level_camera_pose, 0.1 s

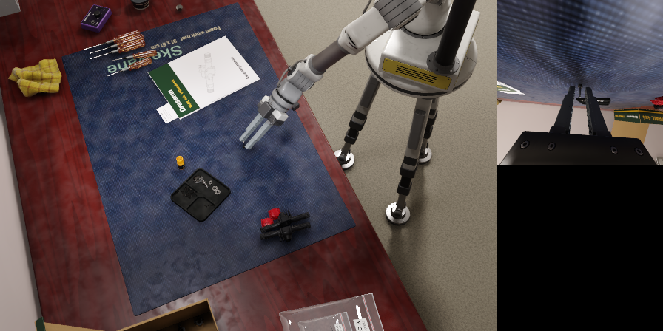R -61 1431 965, -63 66 -40, 53 0 -85, 19. Camera 1456, -3 85 53, 100 4 0
R485858491437566460553500415019

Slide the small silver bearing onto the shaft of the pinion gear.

R485855492437566460553500415019
